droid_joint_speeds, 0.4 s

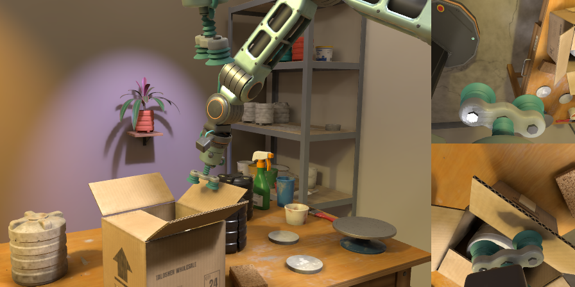R joints 124 18 -5 89 4 -15 57, 631 -421 242, 30 -7 -95, -93 -22 -28, 40. L joints 144 16 57 103 39 -49 45, 468 28 507, -5 -27 -96, 57 -80 19, 40. Torso joints 782. Camera 325 493 478, 28 -95 -14, -96 -29 0

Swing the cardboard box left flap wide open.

[-0.10, -0.19, 0.17, -0.16, 0.11, -0.32, 0.18, 0.00, 0.00, 0.01, 0.00, 0.00, 0.00, 0.00, 0.00, 0.00, 0.000]
